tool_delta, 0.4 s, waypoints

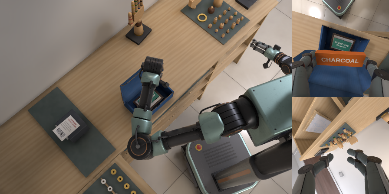R 582 1258 808, -43 41 81, -85 -47 -22, 34, tips 0 -26 146, 12 25 147, -12 25 147. L 14 1196 532, -3 100 7, -55 4 -84, 115, tips 0 66 147, 12 -66 147, -12 -66 147. Base. Camera 1402, -1 93 37, 100 1 0

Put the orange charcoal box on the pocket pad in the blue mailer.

R500500500500500500501t500500500i500500500m500501500 L495508588498493528485t500492502i500509502m500506502 B500500500
